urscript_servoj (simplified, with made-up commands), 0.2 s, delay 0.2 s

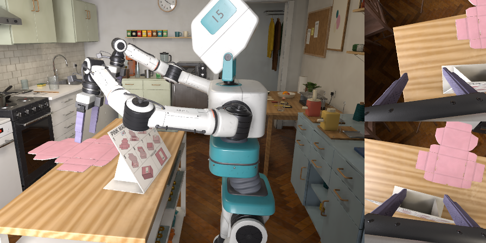R joints 105 17 -68 50 78 -110 32, 616 -178 353, 19 0 -98, 0 -100 0, 111. L joints 98 23 -72 69 80 -104 42, 600 161 289, 21 0 -98, -2 -100 0, 105. Torso joints 404. Base. Camera 107 1149 640, 12 -95 -28, -99 -13 0
right: servoj([1.8321, 0.2936, -1.1954, 0.8766, 1.3663, -1.9176, 0.5571])
right: rq_move(34)
left: servoj([1.7120, 0.4078, -1.2487, 1.1958, 1.3969, -1.8142, 0.7386])
left: rq_move(46)
set_torso([0.404])
set_base([0.000, 0.000, 0.0000])

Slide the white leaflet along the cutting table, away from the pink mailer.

right: servoj([1.8553, 0.6356, -1.3637, 1.3994, 1.5538, -1.8084, 0.7896])
right: rq_move(172)
left: servoj([1.5626, 0.5767, -1.2548, 1.7033, 1.3354, -1.7175, 1.0174])
left: rq_move(185)
set_base([0.000, 0.000, 0.0003])
